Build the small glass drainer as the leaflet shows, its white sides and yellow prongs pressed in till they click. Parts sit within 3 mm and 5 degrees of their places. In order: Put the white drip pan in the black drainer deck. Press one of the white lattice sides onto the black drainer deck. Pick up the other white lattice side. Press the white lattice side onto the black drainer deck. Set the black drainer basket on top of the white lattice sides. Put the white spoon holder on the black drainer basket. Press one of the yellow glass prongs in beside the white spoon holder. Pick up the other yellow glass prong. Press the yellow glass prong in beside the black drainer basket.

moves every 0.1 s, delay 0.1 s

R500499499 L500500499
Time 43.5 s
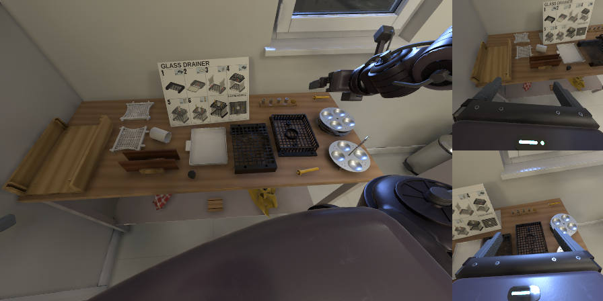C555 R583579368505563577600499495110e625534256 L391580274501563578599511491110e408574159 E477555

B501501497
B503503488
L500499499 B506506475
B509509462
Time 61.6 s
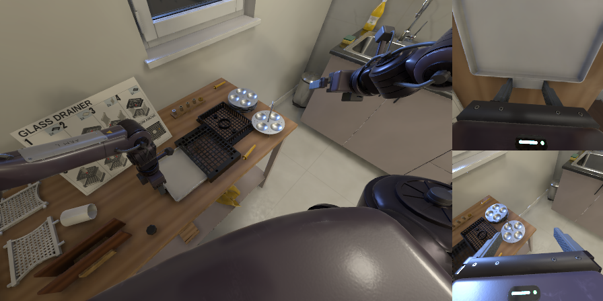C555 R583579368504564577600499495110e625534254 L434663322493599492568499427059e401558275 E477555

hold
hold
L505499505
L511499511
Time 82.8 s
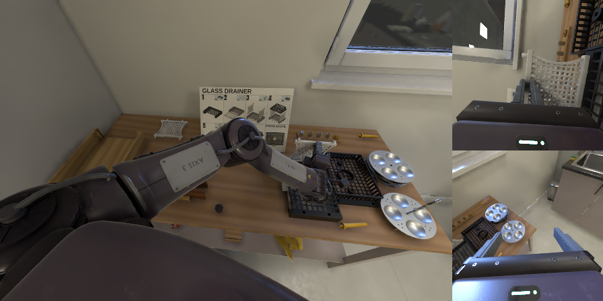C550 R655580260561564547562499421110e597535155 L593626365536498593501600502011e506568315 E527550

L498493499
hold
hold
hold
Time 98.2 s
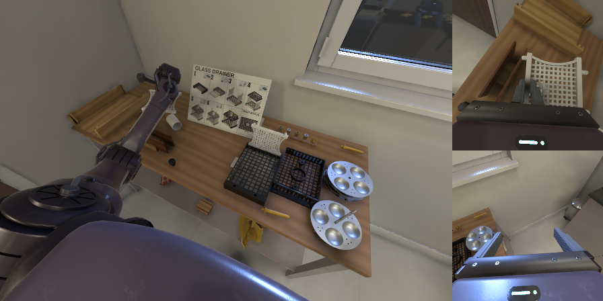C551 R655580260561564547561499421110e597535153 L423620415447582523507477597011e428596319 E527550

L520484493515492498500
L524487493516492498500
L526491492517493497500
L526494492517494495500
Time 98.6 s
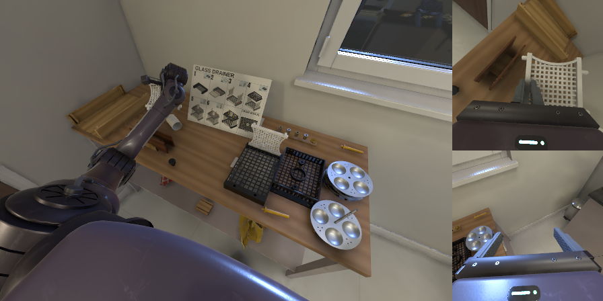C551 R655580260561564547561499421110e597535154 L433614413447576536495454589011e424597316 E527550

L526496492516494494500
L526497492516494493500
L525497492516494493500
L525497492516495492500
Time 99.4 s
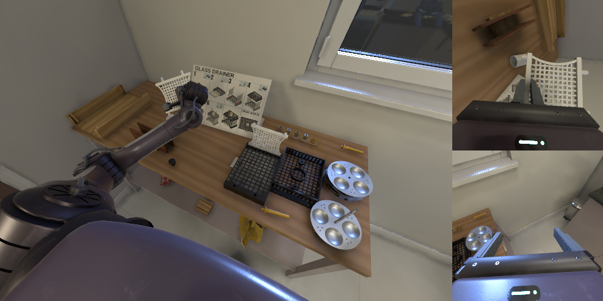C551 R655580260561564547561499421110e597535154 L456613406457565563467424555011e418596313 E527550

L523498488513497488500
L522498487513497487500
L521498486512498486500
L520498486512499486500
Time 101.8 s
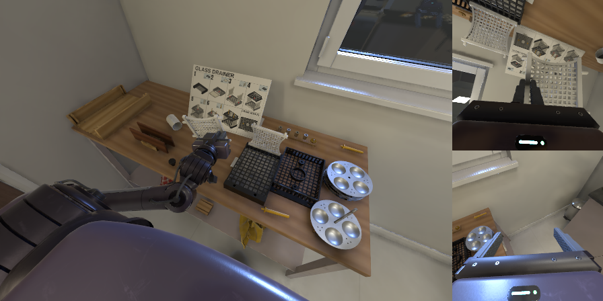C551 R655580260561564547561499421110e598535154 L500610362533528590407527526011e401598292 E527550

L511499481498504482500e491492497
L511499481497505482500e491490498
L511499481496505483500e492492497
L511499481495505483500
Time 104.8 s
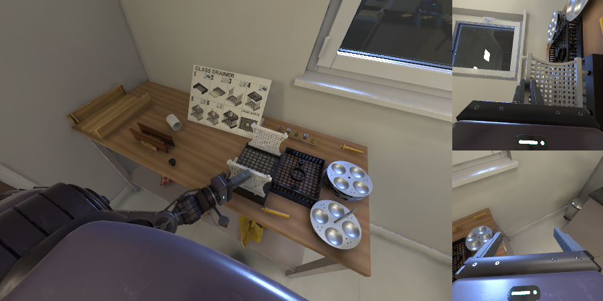C551 R655580260561564547561499421110e598535155 L522622328584500554500600500011e394593286 E527550

L499507499
L499505499
hold
hold
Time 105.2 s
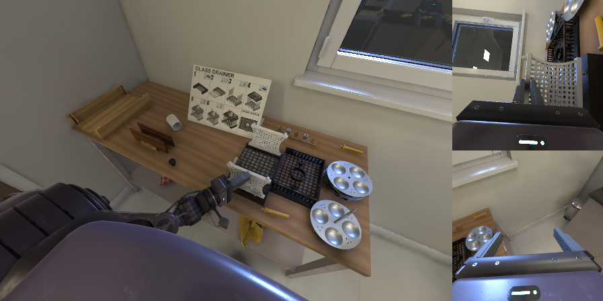C551 R655580260561564547561499421110e598535155 L522624328584500554500600500011e395594285 E527550

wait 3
L498499500
hold
L499500500
hold
hold
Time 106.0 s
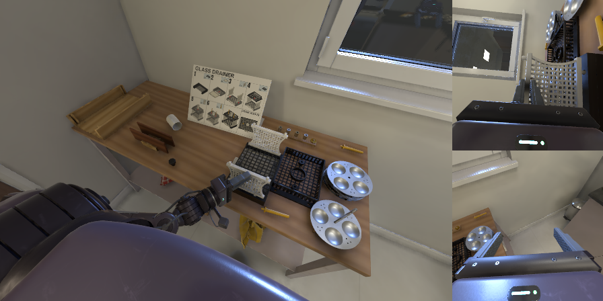C551 R655580260561564547561499421110e598535155 L522624328584500554500600500011e395594285 E527550

L499503500
L499507499
L499509499
L499510500
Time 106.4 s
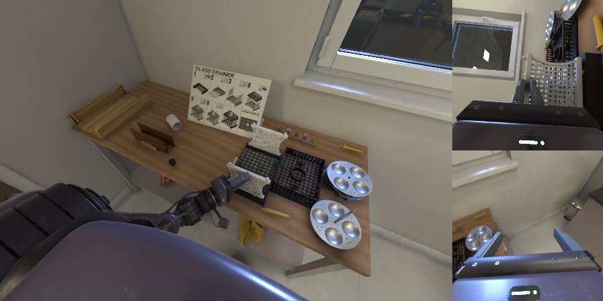C550 R655580260561564547561499421110e598535155 L522626328584499554501600500011e395595284 E527550

L499514500500500500500
L499517500
L499517500e502503502
hold
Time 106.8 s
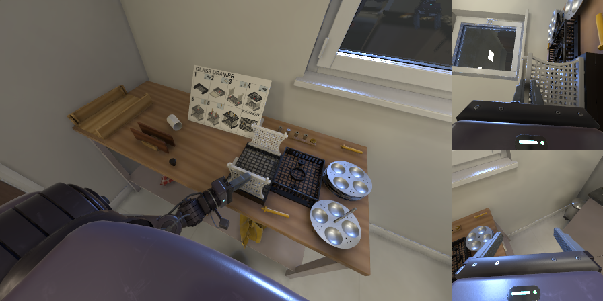C550 R656580260561563547561499421110e598535156 L522626330584494554504600504011e397597285 E527550

hold
hold
L499511500
L499506500
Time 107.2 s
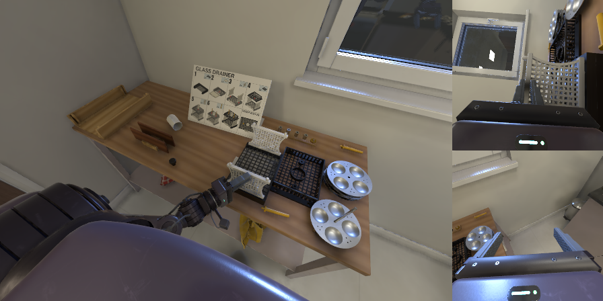C550 R656580260561563547561499421110e598535156 L522626329584495554504600504011e397597285 E527550

L499500500
L499495500
L499494500
hold
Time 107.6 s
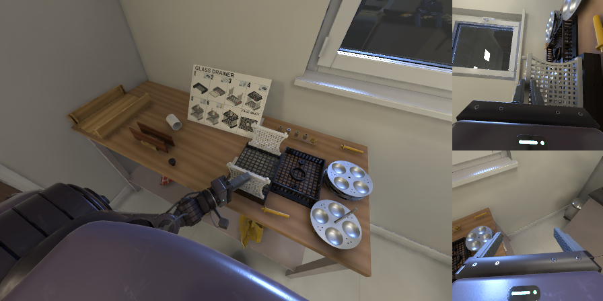C551 R655580260561564547562499421110e598535154 L522625328584500554500600500011e395594285 E527550

hold
hold
hold
hold
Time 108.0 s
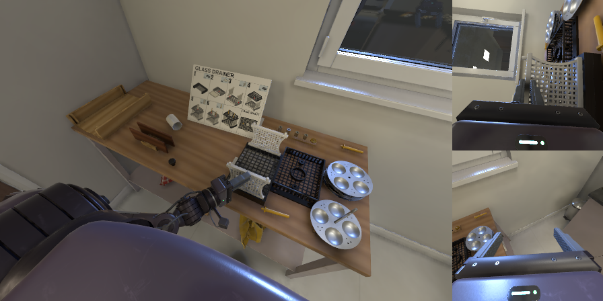C551 R655580260561564547561499421110e598535154 L522625328584500554500600500011e395594285 E527550

L499501500
L499503500501500500523
L499503500
hold
hold
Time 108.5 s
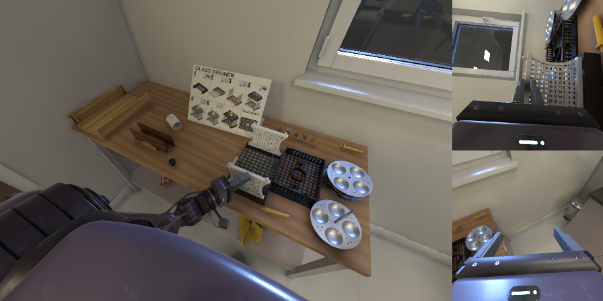C550 R655580260561564547561499421110e598535155 L522626329584499554500600501013e395594285 E527550

hold
hold
L499500499
L495500496
L490500493
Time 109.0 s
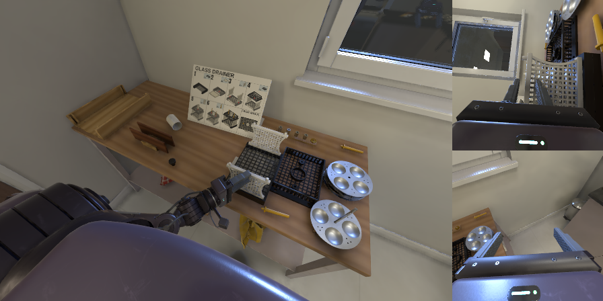C551 R655580260561564547561499421110e598535155 L522626328584499554500600501034e395594285 E527550

L484500490
L481499488
L484499489
L489500492
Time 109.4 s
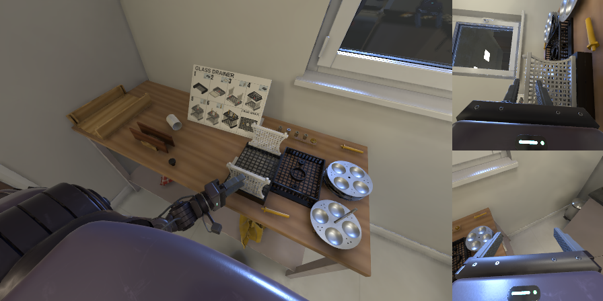C550 R655580260561564547562499421110e598535155 L515626324584500554500600501034e391588285 E527550

L494500496
hold
hold
hold
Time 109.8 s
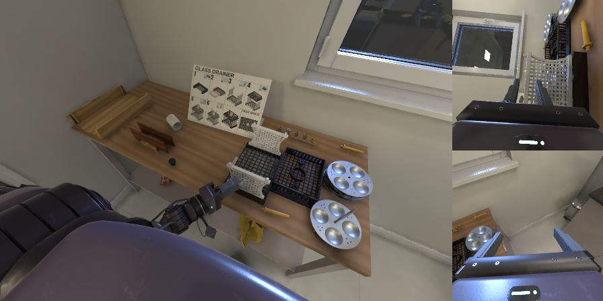C551 R655580260561564547561499421110e598535155 L513626323584499554500600501034e390587285 E527550

R493499506500498500500 L501501497500504502500
R487499515500495500500 L504503495500508504500
R480500527499491501500 L503506495500511507500
R474500536499488501500 L500510496500513511500
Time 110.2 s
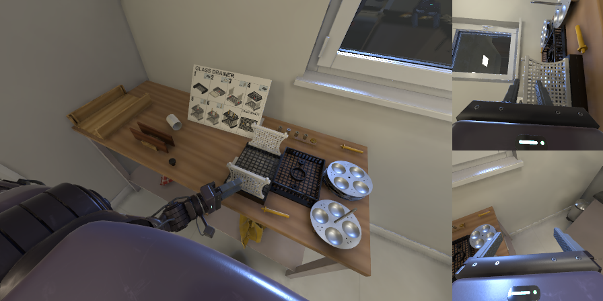C550 R651580267557564551567499426110e602536158 L515628321589505545494600501034e390583289 E527550

R470499541499487501500 L492513499499513513500
R467499543499486501500 L484515504499510515500
R467499543499486501500 L475515509500507517500
R467500542499486501478 L467514514500504518500
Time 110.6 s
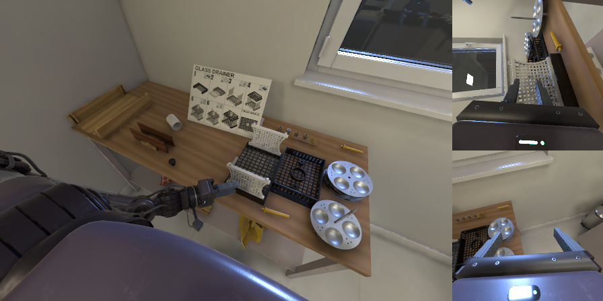C551 R637580286544566560581499442110e616543171 L508634323592526531472596503034e388566296 E527550

R467500542499485501500 L459513519499501518500
R468499542498485501500 L454511523499497517500
R467499543498486501500e521528558 L451507524499494516500
R467499543499486501500e513519555 L449504523499492514500
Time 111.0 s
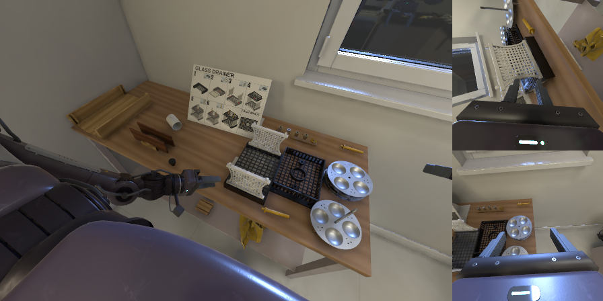C551 R623580305529569567592499461088e627555194 L489639333580550533447585500034e390542303 E527550

R467499542499486501500e508508549 L448500521499489512500
R466500541498485501500e505500546 L447498519499487511500
R467500540499485500500e501496543 L447496516498486510500
R467502541499486500500e499493542 L447496513497484508500
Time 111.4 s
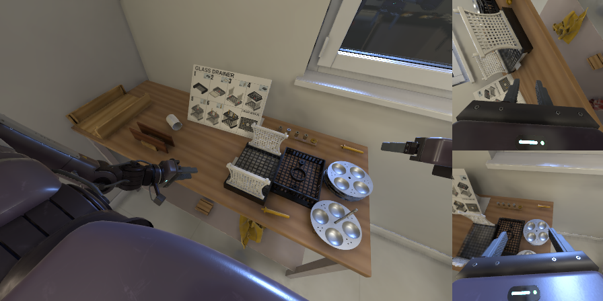C551 R607581326511571570599499485088e629557214 L462638342561565546434573484034e397524303 E527550

R469506540499486500500e496497541 L450496508497483505500
R470512538499486500500e494504538 L453496504497482503500
R472522534499486501500 L457496500497482501500
R475531530498485501500 L462498496496482500500
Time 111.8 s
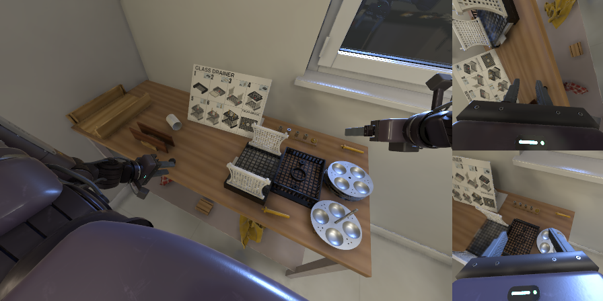C551 R595586341498573569600499504088e627557230 L444637344546569556437570465034e400515301 E527550

R481540522499485500500 L469501492496482498500
R487545514499486500500 L475502490496482496500
R492549506499486500500 L482504487496483494500
R495551501499486500500 L487506486496484492500
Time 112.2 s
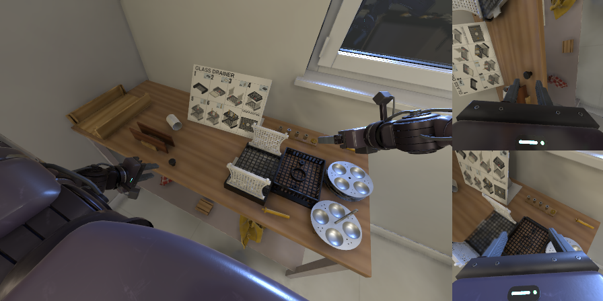C551 R588606349483574564596500527088e625565235 L433638340534571562454570445034e399515299 E527550

R498552498499486500500 L493506489496488493500e489509490
R499551497499486500500 L497505492497492495500e484507479
R499551496499486499500 L501502495499496497500e488505483
R498551496498486499500 Le496502494
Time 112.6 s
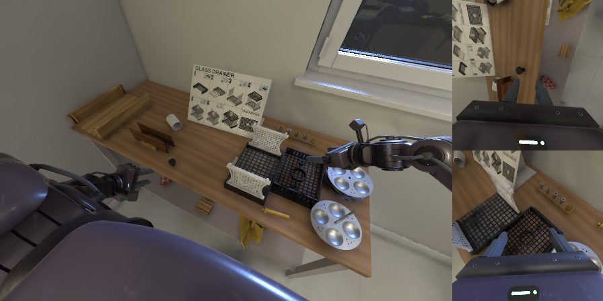C551 R587629349470576557588500547088e623572236 L431640337532571563468571437034e394518293 E527550

R499549497498486499500
R499544498499488499500 L501500499500500500500
R499533498500491499500
R500521497500494500500 L500499498
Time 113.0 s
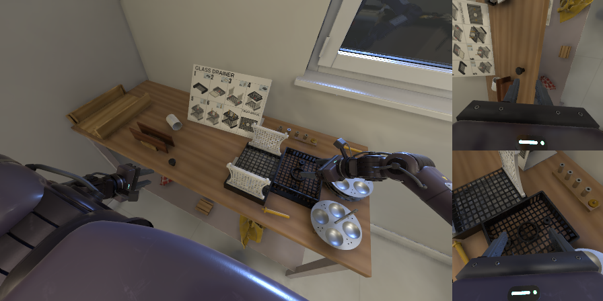C551 R587648348461578549578500562088e619577241 L431641337532571563468571437034e394518293 E527550

R500509497500497500500
hold
R500499499 L500499499
hold
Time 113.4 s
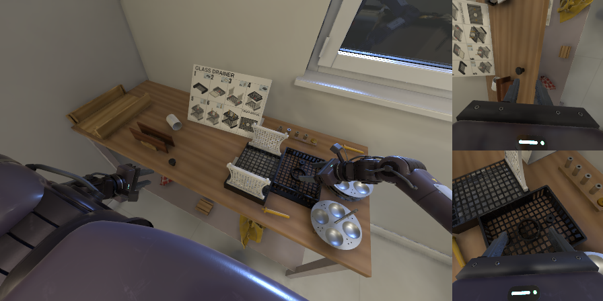C551 R587651348460578548577500564088e619578242 L431641337532571563468571437034e394518293 E527550

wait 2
L501499498
R500498498
L501499498
R501499498
hold
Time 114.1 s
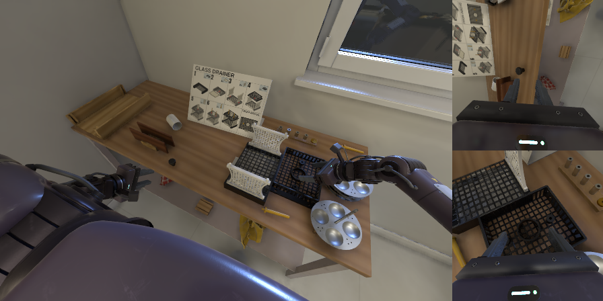C551 R587651348460578548577500564088e619578242 L431640337532571563468571437034e394518293 E527550

hold
R499505501
R497512503
R495516504
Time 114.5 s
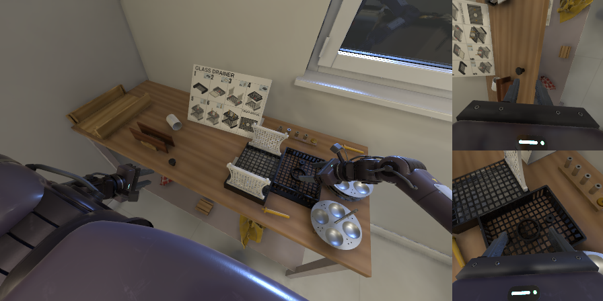C551 R586653349460578548577500564088e618579243 L431640337532571563468571437034e394518293 E527550

R496517504500500500500
R495516504
R496514504
R497512503500500500500
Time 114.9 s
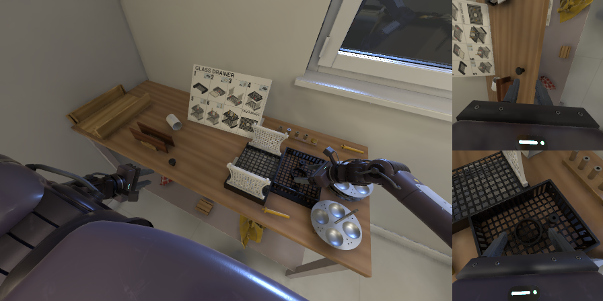C551 R584660351459578548576500565088e614582247 L431640337532571563468571437034e394518293 E527550

R498510501
R499505500
hold
hold
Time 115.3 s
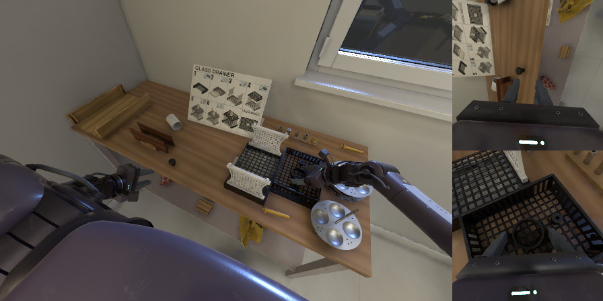C551 R583664352459578548576500565088e613583248 L431640337532571563468571437034e394518293 E527550

R500499498500500500460
R500500499500500500460
R500500499500500500460
hold
R500499499500500500460
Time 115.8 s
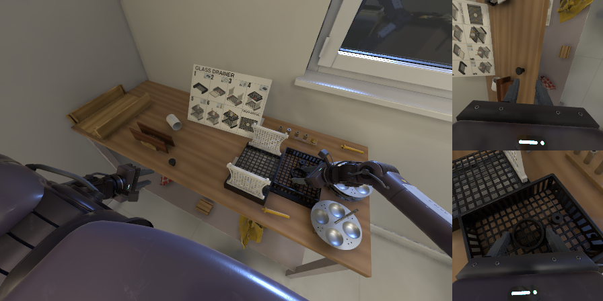C551 R583664352459578548576500565067e613583248 L431640337532571563468571437034e394518293 E527550

R500499499500500500490
R500499499500500500490
R500499499500500500490
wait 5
R503498503
R506497508
R508496514
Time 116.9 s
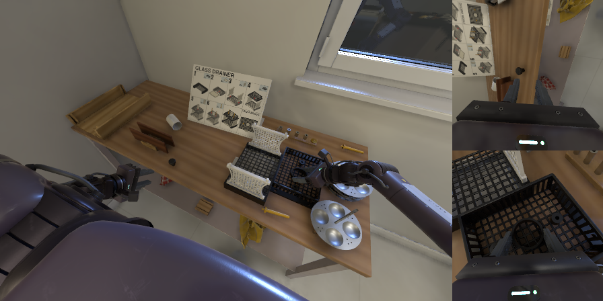C551 R584664354460578547576500565066e612582251 L431640337532571563468571437034e394518293 E527550

R510495517
R509492514
R507487510501500500500
R503477504
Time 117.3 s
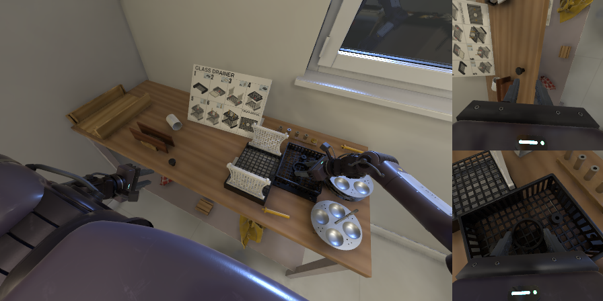C551 R588661360459578547576501565066e608580257 L431640337532571563468571437034e394518292 E527550

R501465499
R501455497
R500448498501500500500
R500445499
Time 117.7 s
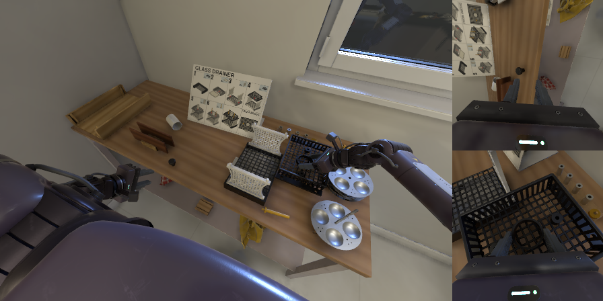C551 R588645361460578548576500564066e614573254 L431640337532571563468571437034e394518293 E527550

R500445499
R500447499
R500451498501500501500
R500458498
